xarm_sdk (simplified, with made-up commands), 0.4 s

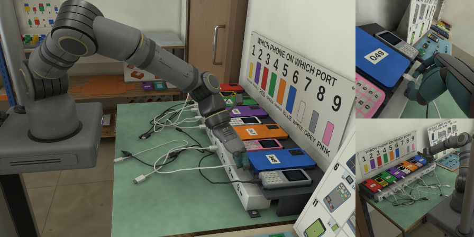R 545 -228 68, 34 1 -94, 6 -100 1, 3, tips 15 27 91, 16 48 92, 6 38 52. Base. Camera 297 -776 502, 14 88 -46, 99 -15 1
arm.set_servo_cartesian([545.0, -228.0, 67.7, 179.3, -20.0, 3.5])
arm.set_gripper_position(28)
arm.move_thumb(15.4, 27.4, 90.8)
arm.move_index(15.7, 47.7, 91.9)
arm.move_middle(5.6, 37.7, 52.4)
base.move(0.0, 0.0, 0.0)

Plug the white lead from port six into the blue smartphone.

arm.set_servo_cartesian([547.2, -227.8, 67.3, 179.3, -20.1, 3.5])
arm.set_gripper_position(0)
arm.move_thumb(16.5, 37.4, 86.2)
arm.move_index(16.9, 38.2, 86.3)
arm.move_middle(5.6, 37.7, 52.3)
base.move(0.2, 0.0, 0.0)
